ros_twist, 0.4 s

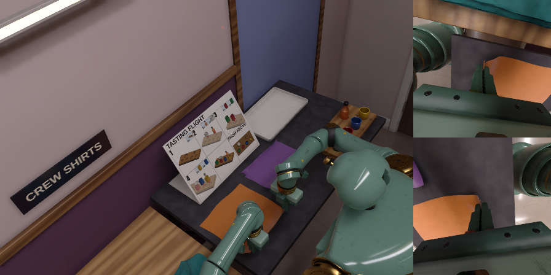R 386 -62 60, 1 0 -100, -100 1 -1, 2. L 383 150 59, 0 -1 -100, 100 -2 0, 2. Base. Camera -54 662 1276, 54 -48 -69, -74 -66 -12

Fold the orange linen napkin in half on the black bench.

right_twist: {linear: {x: 0.150, y: -0.001, z: 0.122}, angular: {x: 0.00, y: 0.00, z: 0.00}}
right_gripper: {position: 0.000}
left_twist: {linear: {x: 0.148, y: -0.002, z: 0.119}, angular: {x: 0.00, y: 0.00, z: 0.00}}
left_gripper: {position: 0.000}
cmd_vel: {linear: {x: 0.000, y: 0.000}, angular: {z: 0.000}}
